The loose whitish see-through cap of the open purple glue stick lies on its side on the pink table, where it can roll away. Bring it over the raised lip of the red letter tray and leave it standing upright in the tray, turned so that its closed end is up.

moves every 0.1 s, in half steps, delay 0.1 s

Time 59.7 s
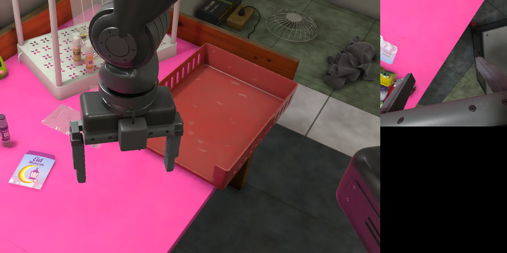C543 R490632366500600500597500526110e527481357

hold
R499502510
R499506524
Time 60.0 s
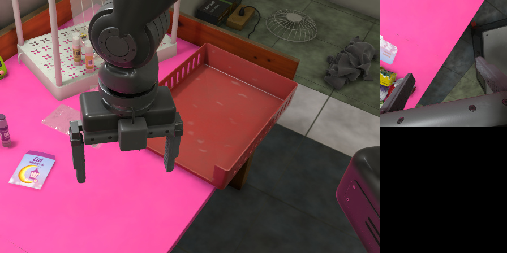C543 R490632367499600500597501526110e527481357

R497514551
R495520579
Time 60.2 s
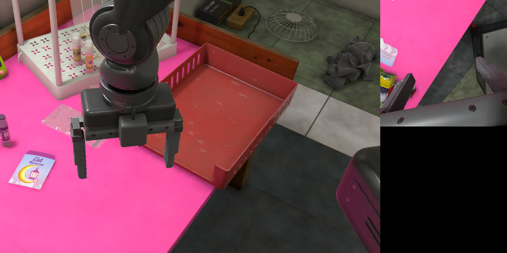C543 R489633371500600500596500526110e527483361

R494526602
R494528608
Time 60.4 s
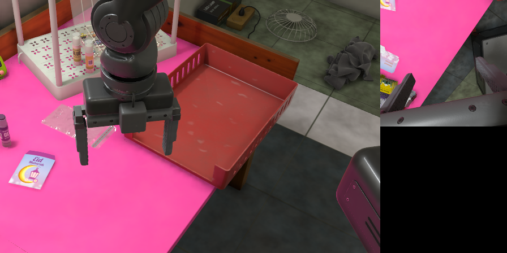C543 R489636382500600500597500526110e527486368

R492530608
R493530610
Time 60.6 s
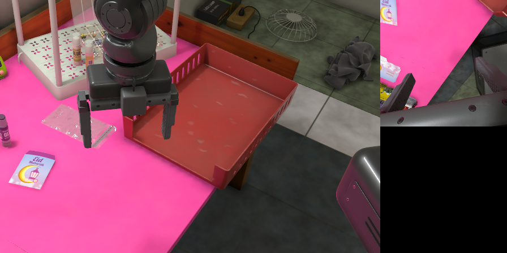C543 R488639394500600500597500526110e528490376

R492528608
R494526604
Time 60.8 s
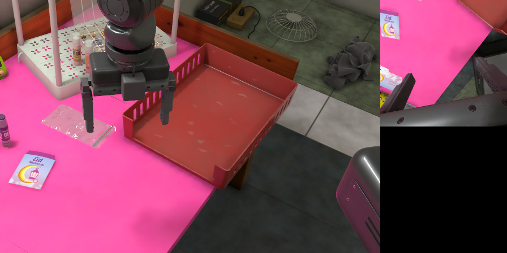C543 R487642405500600500597500526110e529495384

R495522585
R498516559
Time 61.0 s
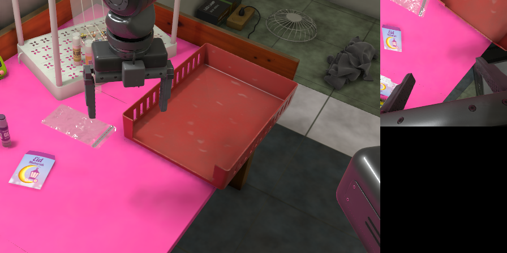C543 R487645415500600500597500526110e530499390

R496508533
hold
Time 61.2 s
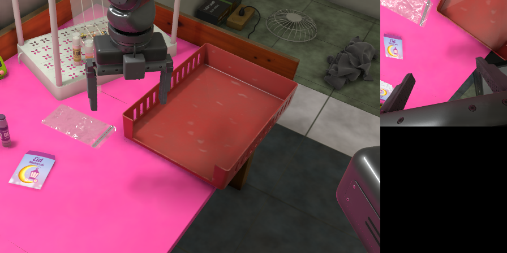C543 R486646419500600500597500526110e530501392

hold
R500500500500500500460
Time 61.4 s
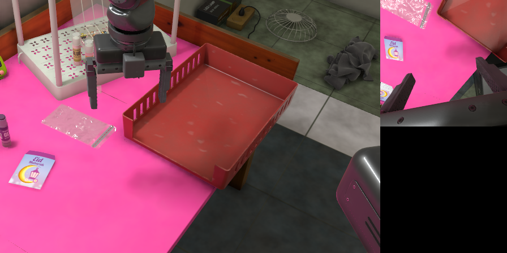C543 R486646419500600500597500526110e530502392

R497504510502494502460
R493510523504488503460
R487516542507480507500
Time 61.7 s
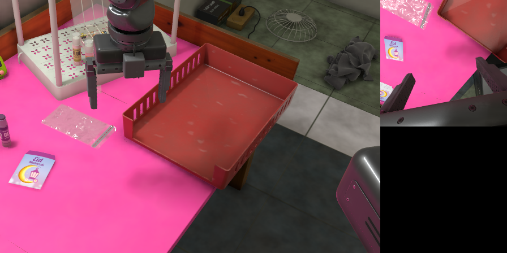C543 R486647421499600501596501529110e530503393

R482522559507472509500
R479526569510466511460
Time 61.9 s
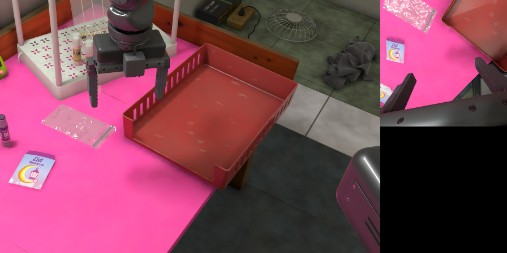C543 R484649426496600504593502537097e531506397

R476526574512464511460
R476524576512464513460
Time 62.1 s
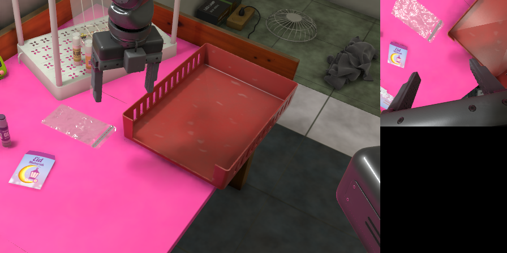C543 R482652433492599506587504549079e533510402

R476524576512464513465
R478524576512464513500
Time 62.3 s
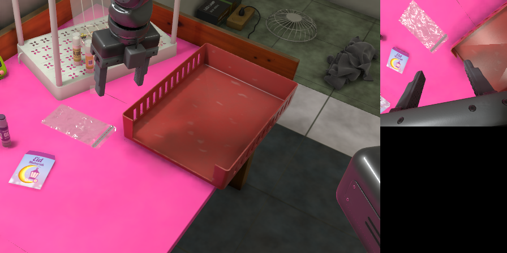C543 R479654441487599509580505560061e536515407

R476526574512464513500
R478528574512466513500
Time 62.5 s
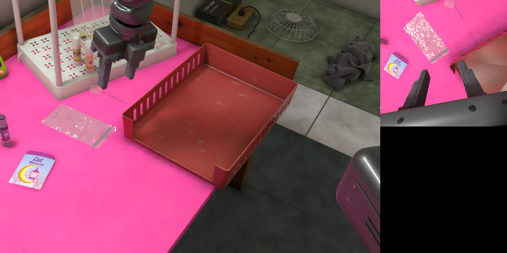C543 R477657449481598511571506570043e539521412

R475532570512464513500
R475536566512464511500
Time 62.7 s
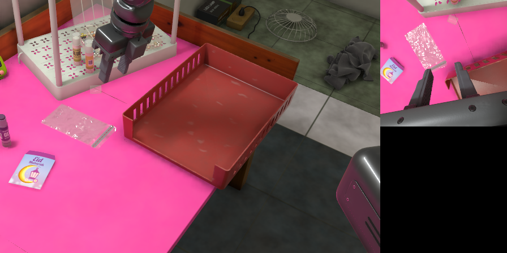C543 R474660457476596512561505579040e543528418

R474540564512464511500
R474546558512466513500
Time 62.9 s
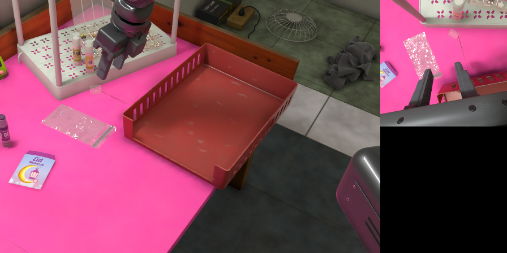C543 R472664464471595513549504587040e547537422

R478552549510468513500
R482546533507476509500
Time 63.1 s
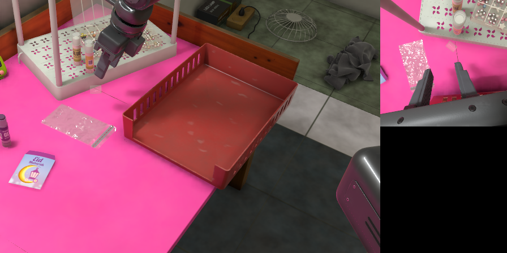C543 R469669470465593512538502592040e552548425

R489534520505486505500
R493518507503494504500
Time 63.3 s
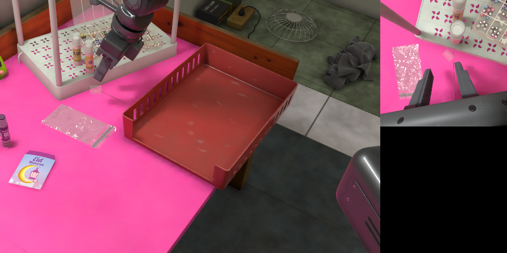C543 R467674473462592512531501595040e553555426

R498506502502498502500
hold
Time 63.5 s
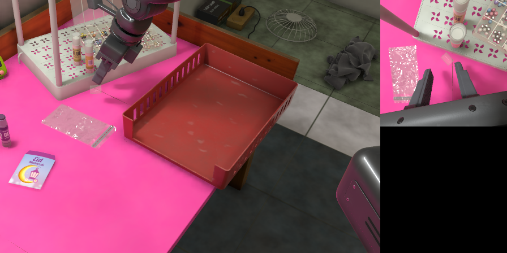C543 R467675474461591512529500596040e554556426

hold
R498512502
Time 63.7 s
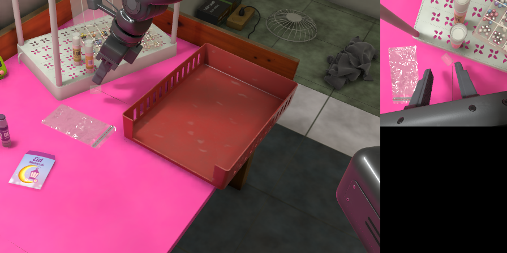C543 R467675474461591512529500596040e553556426

R494524503500498500500
R493538505
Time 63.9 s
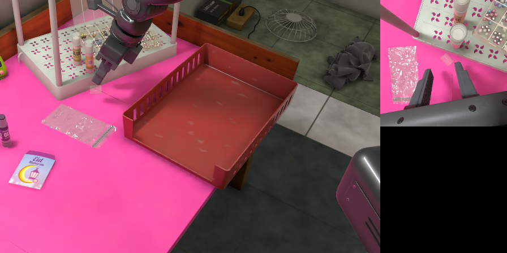C543 R467677474461591512529500596040e553560425

R491546507500498500500
R493546505
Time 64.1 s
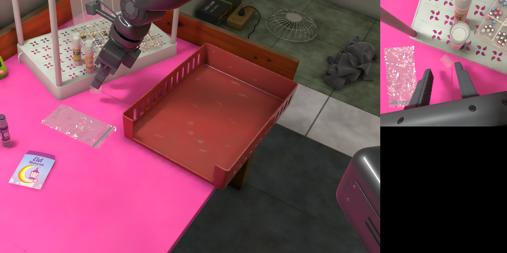C543 R466681475461591511528500596040e552567423

R494538503
R494524503
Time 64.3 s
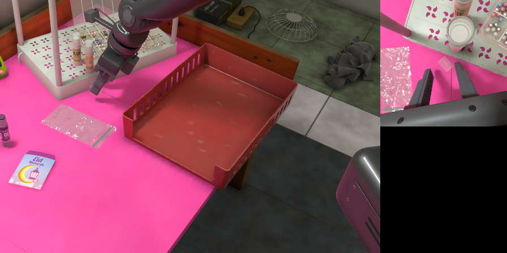C543 R465686476461591511527500596040e552573420

R496516499
R497506490
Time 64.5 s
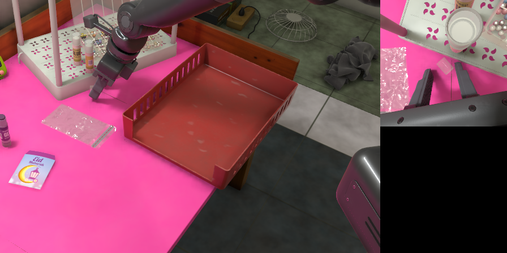C543 R465688476461591511528500596040e551576419

R498502482
R499500476
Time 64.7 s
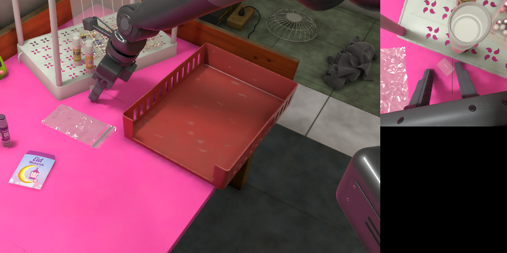C543 R464689474461591511528500596040e551574419

R498500472
R494500483
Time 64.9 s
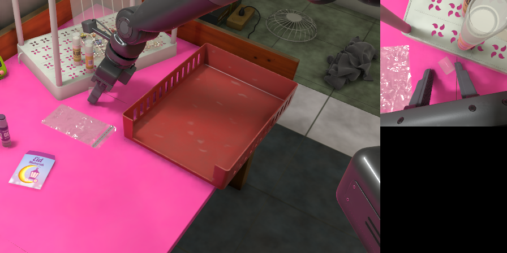C543 R464689472461591511528500596040e550572420

R490498497
R491500507
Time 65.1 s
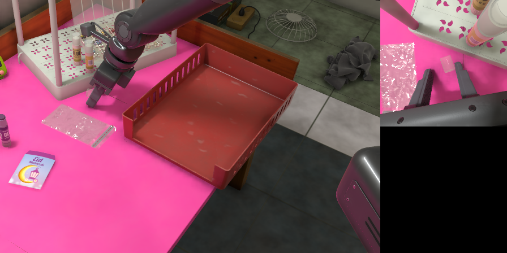C543 R463689471461591511528500596040e550572419

R491498511
R495500509
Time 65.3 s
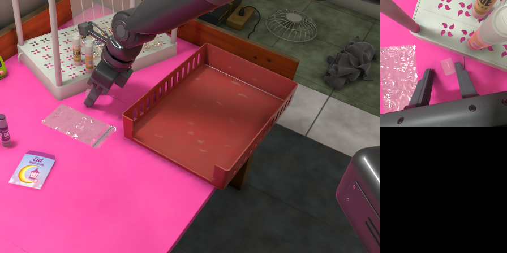C543 R462689471461591511528500596040e549574418

R498500502
hold
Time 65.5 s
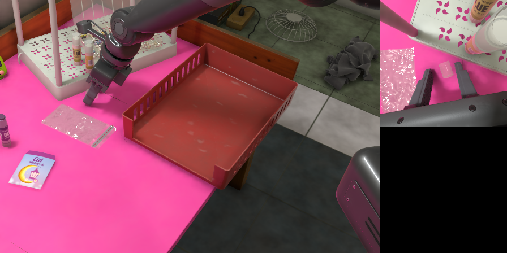C543 R462689472461591511528500596040e549575418

hold
hold
hold
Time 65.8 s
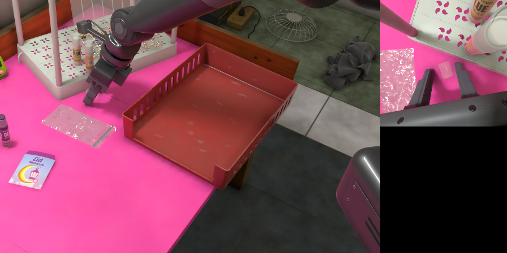C543 R462689472461591511528500596040e549575418

R500500500500500500475
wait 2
R500498500
hold
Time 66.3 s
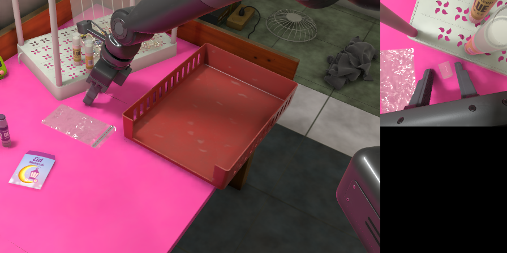C543 R462689472461591511528500596034e549575418

hold
hold
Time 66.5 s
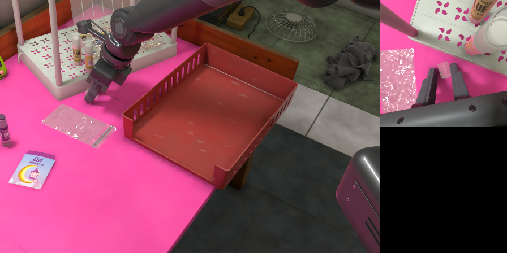C543 R462689472461591511528500596019e549575418

hold
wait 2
R502492500498500500504
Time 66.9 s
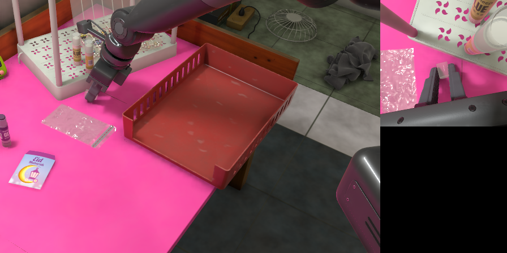C543 R462689472461591511528500596018e549575418

R506482499496502499500
R510468497492508497500
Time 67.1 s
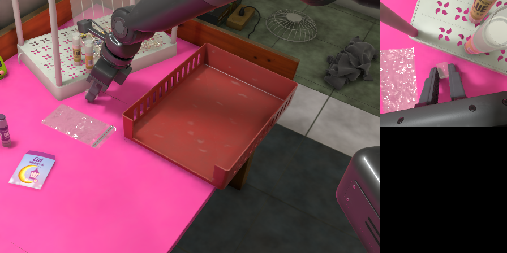C543 R462687472461592510528501596018e550572419

R513462490485514494500
R517458490477520493500
